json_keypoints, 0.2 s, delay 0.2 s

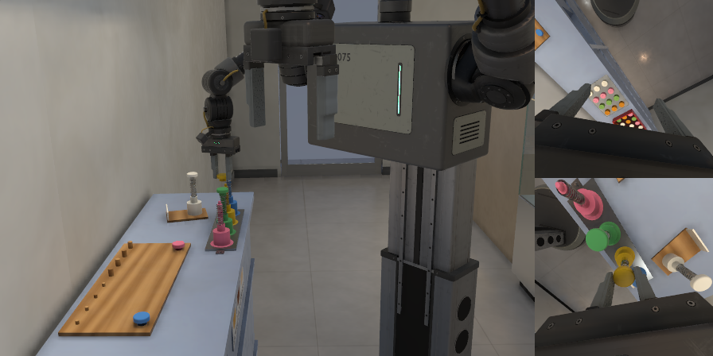R 31 -649 172, 0 0 -100, 45 -89 0, 34. L 575 236 525, 0 0 -100, 0 100 0, 110. Base. Camera 1051 741 657, -63 -73 -28, -75 66 -3
{"right": {"points": [30.8, -649.5, 292.2, 19.3, -625.0, 172.2, 43.5, -673.3, 172.2]}, "left": {"points": [575.1, 235.8, 644.8, 575.2, 300.8, 524.8, 575.2, 170.8, 524.8]}, "base": [0.0, 0.0, 0.000]}

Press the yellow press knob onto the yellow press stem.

{"right": {"points": [17.3, -654.8, 282.6, 7.5, -634.6, 162.6, 27.7, -675.0, 162.6]}, "left": {"points": [575.8, 235.9, 644.3, 575.8, 300.9, 524.3, 575.8, 170.9, 524.3]}, "base": [-0.1, 0.0, 0.000]}
